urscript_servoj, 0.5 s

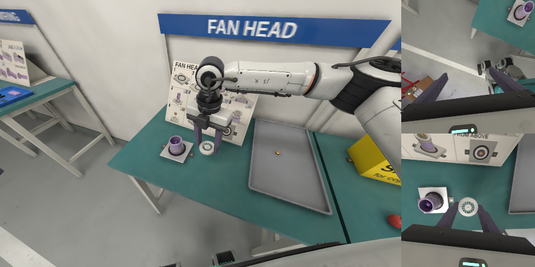R joints 96 27 -93 97 -84 90 -70, 454 -92 892, -1 -1 -100, -64 -77 1, 59. L joints 9 123 17 117 131 -96 32, 304 356 1085, 0 0 -100, 0 -100 0, 128. Torso joints 299. Base. Head -10 45. Camera 150 -14 1270, 70 -12 -71, -17 -99 0
servoj([1.6737, 0.4746, -1.6160, 1.6934, -1.4731, 1.5709, -1.2256]) # right
rq_move(137) # right
servoj([0.1515, 2.1443, 0.3018, 2.0345, 2.2878, -1.6814, 0.5505]) # left
rq_move(0) # left
set_torso([0.299])
set_base([0.000, 0.000, 0.0000])
set_head([-0.1731, 0.7848])

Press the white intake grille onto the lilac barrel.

servoj([1.6609, 0.0801, -1.6018, 1.1678, -1.4795, 1.5845, -1.3568]) # right
rq_move(161) # right
servoj([0.1519, 2.1435, 0.3017, 2.0342, 2.2887, -1.6816, 0.5504]) # left
set_base([0.000, 0.000, 0.0004])
